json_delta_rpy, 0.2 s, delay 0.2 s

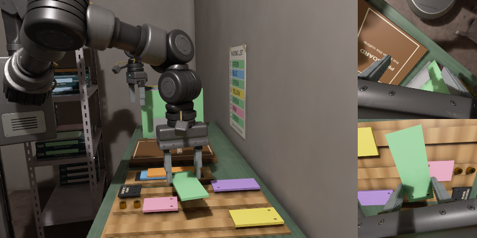R 372 -608 85, 0 0 -100, -97 23 0, 57. L 455 -48 192, 0 0 -100, 0 100 0, 110. Base. Camera 87 -1175 349, 43 88 -20, 89 -45 -4

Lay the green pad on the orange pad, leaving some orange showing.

{"right": {"position": {"x": 9.7, "y": 10.0, "z": -0.2}, "rotation": {"roll": -0.1, "pitch": 0.1, "yaw": -17.8}, "grip": 0.43}}
